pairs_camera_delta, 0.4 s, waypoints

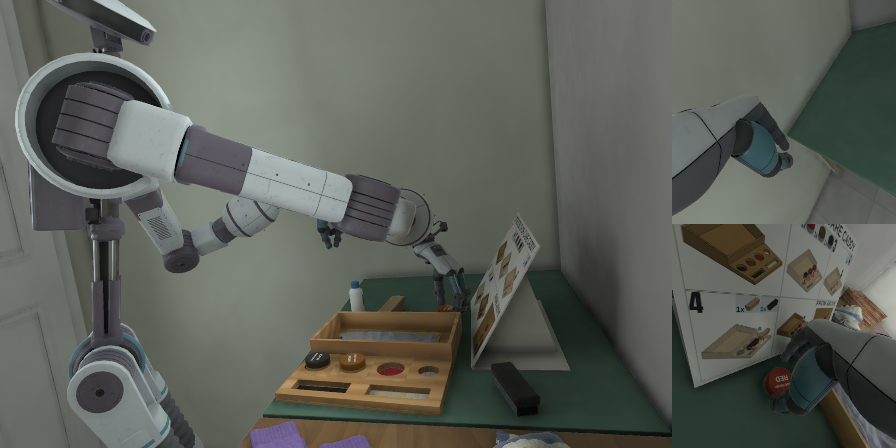R 308 213 1222, 13 98 15, 35 10 -93, 63, tips 21 16 153, 30 100 154, 6 100 154. L -13 65 1574, 13 98 15, -75 19 -63, 0, tips 22 -44 153, 25 -72 155, 8 -54 93. Base. Camera 475, -13 -98 -15

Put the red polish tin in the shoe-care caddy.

R: position x=+2 y=+11 z=+2 rotation rx=-0.1 ry=-0.2 rz=-0.1 grip=+1 thumb thumb_x=+0 thumb_y=+0 thumb_z=+0 index index_x=+0 index_y=+0 index_z=+0 middle middle_x=+0 middle_y=+0 middle_z=+0 | L: position x=+0 y=+0 z=+0 rotation rx=-0.4 ry=+0.0 rz=-0.5 thumb thumb_x=+0 thumb_y=+0 thumb_z=+1 index index_x=+0 index_y=+0 index_z=+0 middle middle_x=+0 middle_y=+0 middle_z=+0 | base forward=+0 left=+0 turn_left=+0.1
